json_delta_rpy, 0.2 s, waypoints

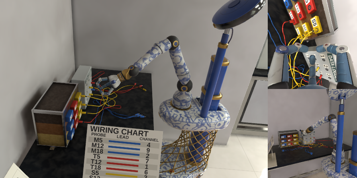R 680 100 210, 87 9 -49, 34 -83 45, 25, tips 0 -21 132, 17 10 133, -18 10 133. Base. Camera 710 1411 990, -17 -85 -50, -99 15 7

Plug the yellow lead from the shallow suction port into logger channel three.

{"arm": {"position": {"x": -16.5, "y": -15.6, "z": -10.1}, "rotation": {"roll": 0.0, "pitch": 4.6, "yaw": 6.0}, "thumb": {"thumb_x": 0.0, "thumb_y": 0.0, "thumb_z": -0.1}, "index": {"index_x": -0.3, "index_y": -0.6, "index_z": -0.6}, "middle": {"middle_x": -0.1, "middle_y": 0.0, "middle_z": -0.1}}, "base": {"forward": 0.2, "left": 0.0, "turn_left": 0.0}}
